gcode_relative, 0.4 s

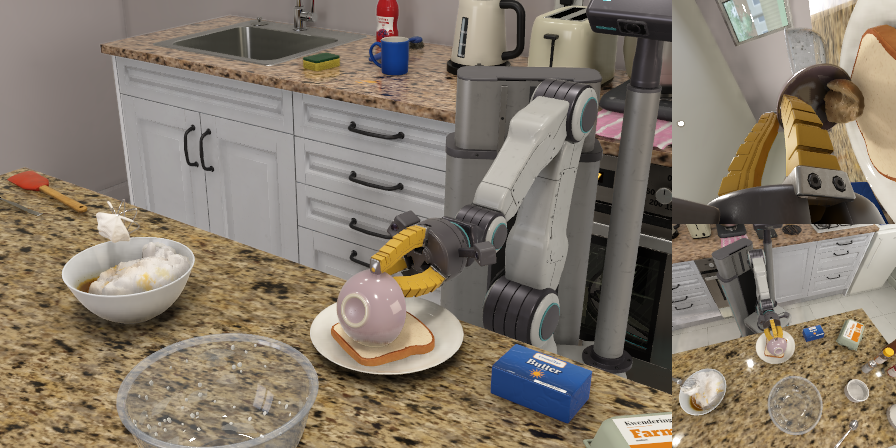R 389 -212 108, 84 -54 9, 8 -4 -100, 9. Camera 1307 -122 601, -90 -14 -41, -14 99 -2

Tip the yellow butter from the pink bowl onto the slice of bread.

G91 G1 X-10.8 Y3.7 Z14.5 A1.2 B-3.1 C-0.1 S3.3
